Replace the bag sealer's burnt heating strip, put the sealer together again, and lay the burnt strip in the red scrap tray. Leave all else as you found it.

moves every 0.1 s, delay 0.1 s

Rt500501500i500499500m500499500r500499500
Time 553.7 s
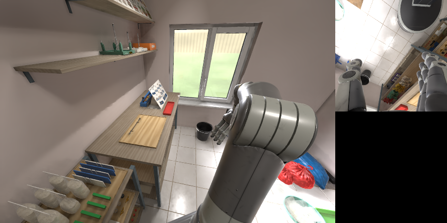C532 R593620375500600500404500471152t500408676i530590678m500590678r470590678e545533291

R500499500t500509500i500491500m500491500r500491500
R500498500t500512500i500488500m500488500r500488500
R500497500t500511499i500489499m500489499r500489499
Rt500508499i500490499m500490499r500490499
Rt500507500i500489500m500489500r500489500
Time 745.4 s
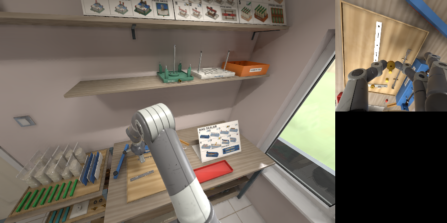C532 R449687379501600504451497587017t500478675i530595676m500518677r470595677e490551316

R502528474499506499500
R501532484499503499500
R501531492499502500500
R501527496
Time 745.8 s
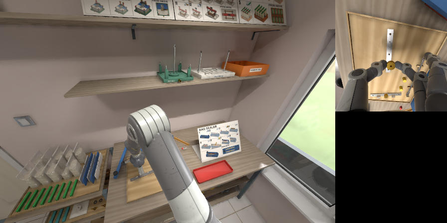C532 R451698367502600504460497592017t500478675i530595676m500518677r470595677e485552314

R501517498
hold
hold
hold
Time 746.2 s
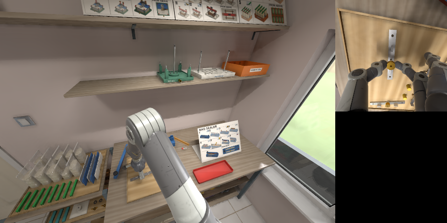C532 R451706366502600503461498592017t500478675i530595676m500518677r470595677e483556317

hold
R500505501501500500500
R500510501
R499512500
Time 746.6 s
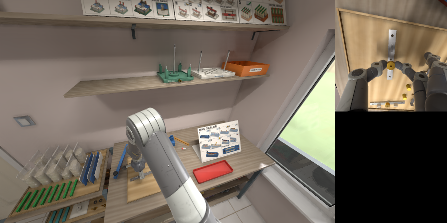C532 R451707366502600504461497592017t500478675i530595676m500518677r470595677e482557317

R499510501
R500508500
R500507500t500510496m500485494
R500504500t500503499m500495498
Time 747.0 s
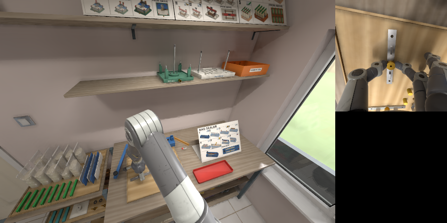C532 R450712366502600504461497592017t500478675i530595676m500518677r470595677e480560320

Rt500499500m500501500
Rt500498500m500502500
Rt500496500m500502500
Rt500495500m500502499
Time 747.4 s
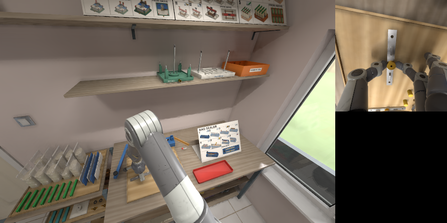C532 R450713366502600504461497592021t500477675i530595676m500521678r470595677e480560320

hold
Rt500495501m500502500
hold
Rt500496501
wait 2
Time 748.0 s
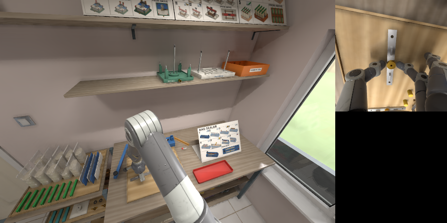C532 R450713366502600504461497592028t500473675i530595676m500524677r470595677e480560320

R500493500t500497501
R500487500
R501489500t500500501i500512494m500501500r500512493
Rt500501500i500517491m500502500r500517491
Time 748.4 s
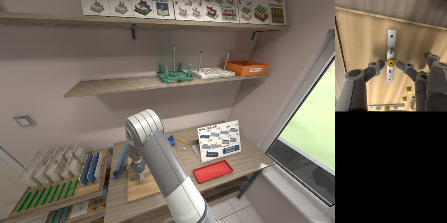C532 R451709366502600504461497592030t500470676i530597675m500524677r470597675e481558318

Ri500520487m500502501r500523486
R499500500i500515489r500517488
Ri500513490r500510492
Rr500505496
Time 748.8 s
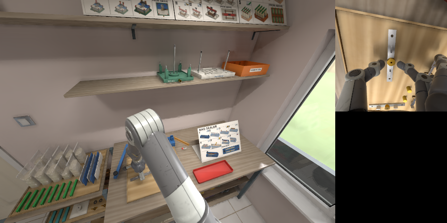C532 R451709366502600504461497592032t500471676i530617663m500526678r470619662e481558318

Rt500497502m500503501
Rt500482506i500502498m500519505r500505496
Rt500459506m500541505
Rt500445500i500502499m500554500r500502498
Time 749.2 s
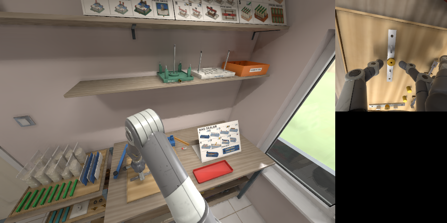C532 R451709366502600504461497592052t500462680i530623658m500537682r470623658e481558318

Rt500452495m500545495r500502498
Rt500469493
Rt500486495r500503497
hold
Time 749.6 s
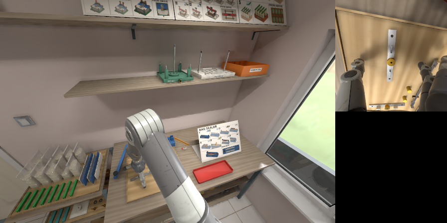C532 R451709366502600504461497592152t500411678i530625657m500588679r470622659e481558318

hold
R501484502t500507499m500493499r500502498
R502469505t500511499m500489499
R505464513500501500500t500511499m500490499r500503497
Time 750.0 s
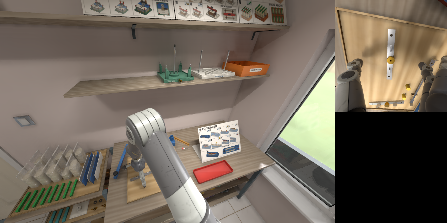C532 R451702367502600504460497592144t500415677i530625657m500582679r470621660e484554315

R508467524t500509499m500489499
R512477535499502500500t500508500m500488500
R514487543t500507500m500488500
R516495547499502501500t500507500m500487500
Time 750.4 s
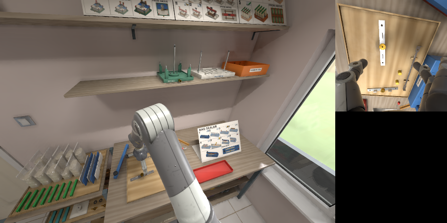C532 R455692379502600504463497593122t500424676i530625657m500570678r470621660e489551316

R516499548499503501500t500507500m500488500
R516500548499503500500t500507500m500488500
R516500548t500508499m500487500
R516500548500502501500t500509499m500488497
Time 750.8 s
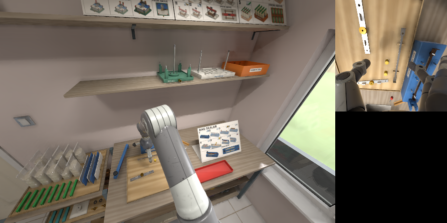C532 R462691400502600502466499594100t500432676i530625657m500555678r470621660e492559327

R517500548500503501500t500509500m500488492
R517500548500502501500t500510500m500487485
R516500548500502501500t500510500m500488485
R515501546500502501500t500510500m500489490
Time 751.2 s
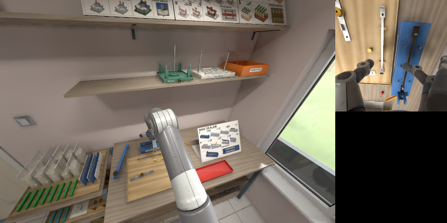C532 R469691422500600500469500595072t500442676i530625657m500537666r470621660e496570340

R514503542500502500500t500511496m500490497
R510511529t500512490m500488500
R505518515t500512486m500489500
R502513505t500513486m500494500
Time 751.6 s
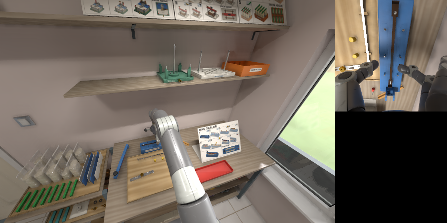C532 R474695437501600499471501596044t500457670i530625657m500524661r470621660e498585350

Rt500510490m500496499
Rt500508496
Rt500506499
Rt500505501
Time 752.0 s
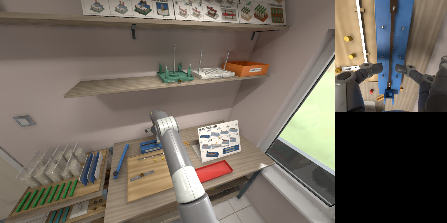C532 R475696438500600500471500596027t500469657i530625657m500519660r470621660e499587351

Rt500508500
Rt500506500
Rt500505500
R500501500t500500499
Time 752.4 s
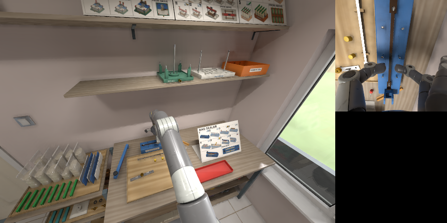C532 R475696438500600500471500596020t500476658i530625657m500519660r470621660e498587351

R499505500500501501500t500501499i500497503m500496499r500502498
R498510499t500503500i500500499m500500501r500504497
R499511499t500502500i500499500m500498499r500503497
R499510500t500502500i500502498m500502500r500504496
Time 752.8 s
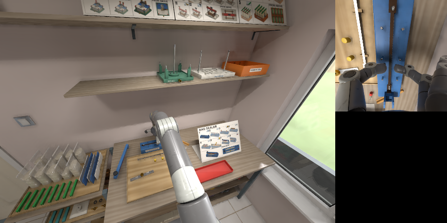C532 R474700438500600500472500596016t500478658i530623659m500517660r470622659e498588351

R500510500t500501500i500503497m500501500r500502498
R500510500i500503497
R500506500i500505496
Ri500503497
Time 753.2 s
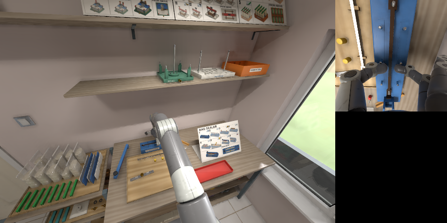C532 R474704438500600500472500596016t500479658i530620661m500518660r470625657e498591352

hold
Rt500504500i500504497m500496500
Rt500505500
Rm500495500
Rt500504500m500495500
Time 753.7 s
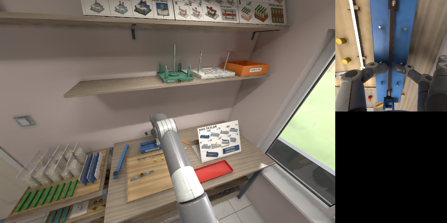C532 R474704438499600500472500596011t500481658i530623659m500516660r470625657e498591353

Rt500504500m500495500
Rt500504500m500495500
Rt500504500m500495500
Rt500500499m500499499
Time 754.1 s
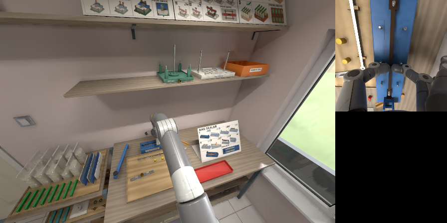C532 R474704438499600500472500596002t500485658i530625657m500510660r470625657e498591353

Rt500501498i500496503m500497497r500496504
Rt500502498i500493506m500496497r500493506
Ri500493506m500497499r500493506
Rt500501500i500492506m500498500r500494505
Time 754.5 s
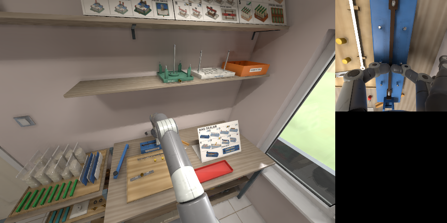C532 R474704438499600500472500596000t500486657i530621660m500509659r470622660e498591353

Ri500492506r500494504
Rr500496503
Ri500496503r500497502
Rt500502499i500497502m500497499r500496503
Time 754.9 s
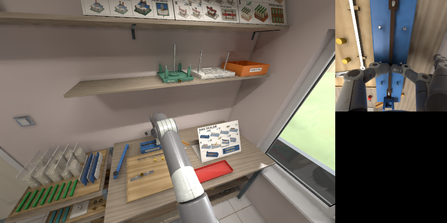C532 R474704438499600500472500596000t500486657i530612667m500509659r470614666e498591353

Ri500496502r500495503
R500497500i500496503r500495503
R500493500i500494503m500496498r500495503
R500490500t500502499i500494503r500494503
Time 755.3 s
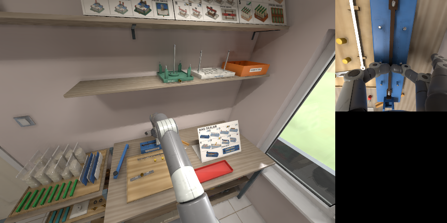C532 R474703438499600500472500596000t500486657i530608669m500509660r470609669e498590352

R500488500i500497501m500498499
R500487500t500501500i500502499r500499500
R500486500i500505497r500504498
R500490500i500505497r500505497
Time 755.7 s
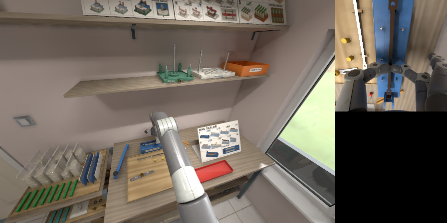C532 R474698438499600500472500596000t500487657i530604671m500508659r470604671e499587351

Ri500504498r500505498
hold
hold
R501487490i500501499r500501499
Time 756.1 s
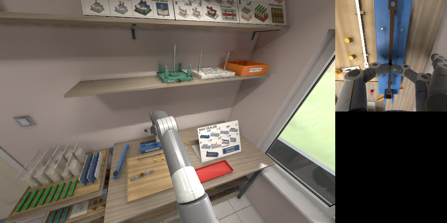C532 R474696438500600500472500596000t500487657i530609669m500508659r470610668e499586351

R501476480r500503498
R501480467502501501500
R501494457502501500500t500502499r500501499
R501500450502501500500r500502499
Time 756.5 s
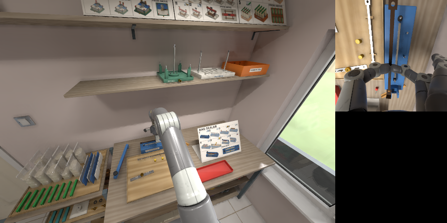C532 R474689430499600502473498596000t500487657i530610668m500508659r470613667e499574344

R501500447502502500500
R502499445502502500500r500499500
R502499445502501501500i500499501m500497499r500499500
R502500445501501501500i500498501r500498501
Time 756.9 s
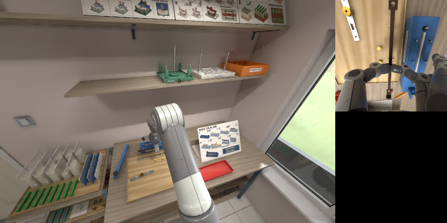C532 R475689406498600506475494597000t500487657i530610668m500508659r470614666e500557330

R502500445501502500500i500499501m500498499r500497502
R502502446502502500500
R501504447502501500500r500498501
R502510452501501500500
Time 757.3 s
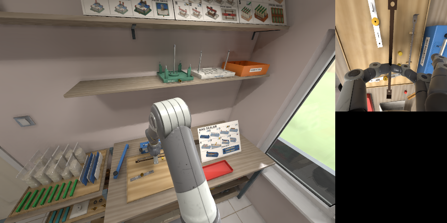C532 R476689382497599510477489597000t500487657i530609669m500508660r470610668e502545315

R501518458501501500500i500501499
R500525467
R500530475
R501532483500501500500
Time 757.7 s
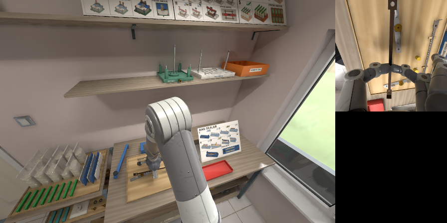C532 R476697363497599513478487597000t500487657i530610668m500508660r470610668e499543309

R501532490
R500530494
R500527498i500499501m500497499
R500520500t500502499i500498502r500498501
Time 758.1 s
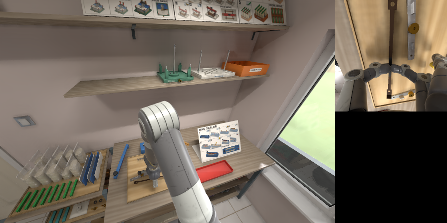C532 R476711358498599513479487597000t500487657i530610668m500508660r470610668e492550316

R500511500t500503499i500496503m500496498r500496503
R500504500i500495503r500495503
R500502500501500500500t500502499i500498501m500498499r500497502
R500502500499500500500t500501500i500501499m500499500r500500499
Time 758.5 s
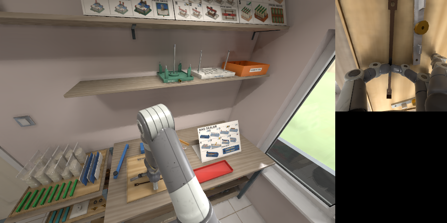C532 R476717358497599513479487597000t500487657i530607670m500508660r470606670e490554321

R500501500495499499500t500499500i500503498m500501500r500503498
R500501501493499499500t500498500m500502500
R500501501494500499500t500496500m500503500
R500501501496500499500t500495500m500504500
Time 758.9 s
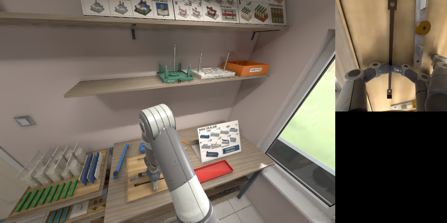C532 R476718358499600506478494597000t500486657i530608669m500509660r470608669e492556323

R500501500t500498500i500502499m500503500r500504498
Rt500491500i500506496m500510500r500507496
Rt500487502i500508494m500514500r500508494
Rt500489501i500509493r500512490
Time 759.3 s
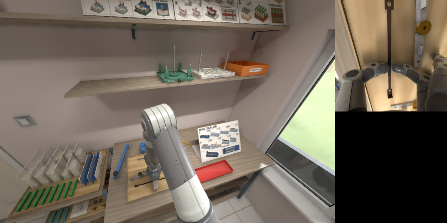C532 R476718358499600505478495598008t500482657i530612667m500514660r470613666e492556324

Rt500490502i500512491r500509492
Rt500492502i500508494
hold
Rt500495501r500501499
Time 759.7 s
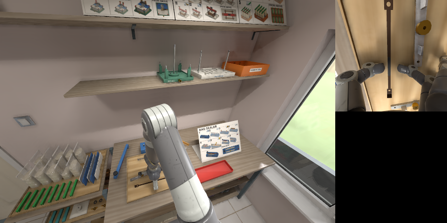C532 R476718358499600504478496598030t500472658i530624658m500525660r470623658e492556324

hold
Rr500501500
Rt500498501
Rt500499501
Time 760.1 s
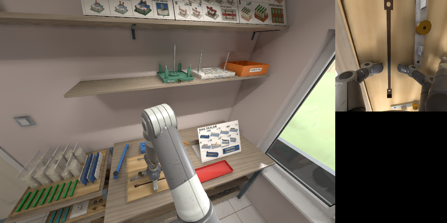C532 R476718358499600503478496598034t500469658i530625657m500526660r470626656e492556324

hold
Rt500500501
hold
Rt500501501
R500495500
R500488500
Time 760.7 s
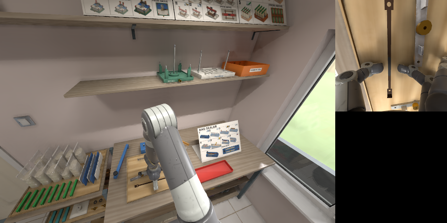C532 R476717358499600503478497598033t500469658i530625657m500526660r470625657e493555324

R500484500t500502500
R501484500t500503500
R500489500
hold
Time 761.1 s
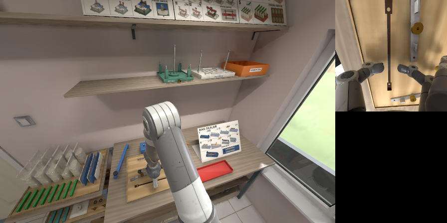C532 R476711358499600504478496598031t500471658i530625657m500526660r470625657e495552320

R500499500
hold
Rm500498500
R497491504500504500500t500504499m500495500
R492479508500509500500
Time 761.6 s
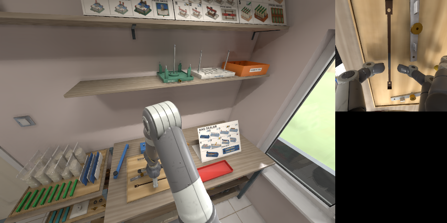C532 R476710358499600504479496598029t500472658i530625657m500525660r470625657e495551319

R484479515501516500500t500504499m500495500
R476489523501524500500t500503500m500496500
R472498528501528500500t500503500
R471500529502529500500t500503500m500498500
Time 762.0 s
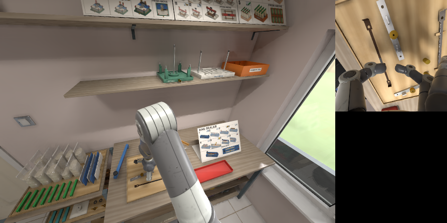C532 R468703366500600505509495599019t500477658i530625657m500519660r470625657e491549315

R472500528502529499500t500499500
R472500528502529499500t500501499i500498502m500496498r500497502
R472500528503528499500t500499500i500499500m500499500r500499500
R472500528503528499500t500502499i500499501m500497499r500499500
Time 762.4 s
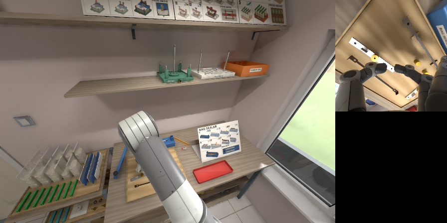C532 R455703379504600506552492585015t500478658i530624658m500516659r470623659e478558314

R472500528502528499500t500501500i500501499m500501501r500502498
R472501528502528499500t500502500i500504496r500502499
R472501528501528499500i500503497m500502501
R473501527501527498500i500503497
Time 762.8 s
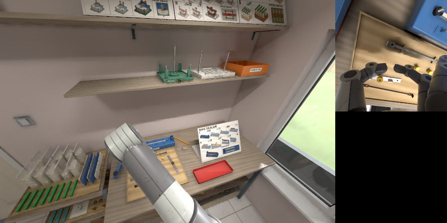C532 R443703391509599505584489554014t500479658i530622659m500517660r470625656e465570315

R480509520501520499500t500501500
R489518512501512500500
R496515506501505500500
hold
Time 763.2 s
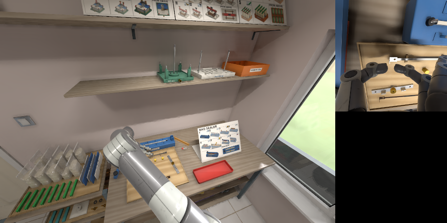C532 R435708399513599503595487529014t500480658i530622659m500517660r470625657e457585319

hold
hold
hold
R501507500
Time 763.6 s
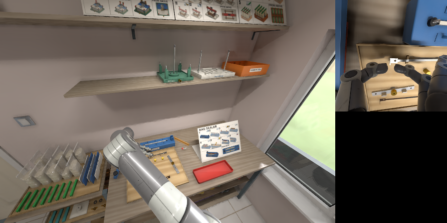C532 R435708399512599503595487529014t500480658i530622659m500517660r470625657e457586320

R501514500
R501516501
R501514500
hold
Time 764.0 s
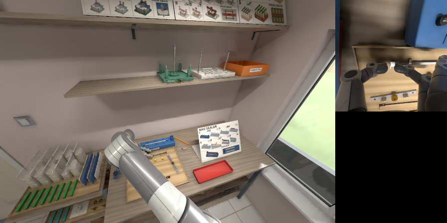C532 R435714399513599503595487529014t500480658i530622659m500517660r470625657e456589321

R500502500
hold
Rt500504500i500503497m500496500
Rt500505500m500495500
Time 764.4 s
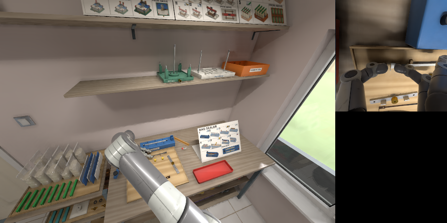C532 R435715399512599504595487529014t500480658i530622659m500517660r470625657e456590321

Rm500495500
Rt500504500i500503497m500495500
Rt500503500m500495500
Rt500504500m500495500
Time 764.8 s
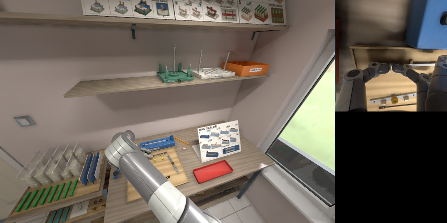C532 R435715399512599504595487529003t500485658i530621660m500511660r470625657e456590321

Rt500504500m500496500
Rt500499500m500499500
Rt500501498i500503498m500496497r500499501
Rt500503497i500499501m500493495r500495504
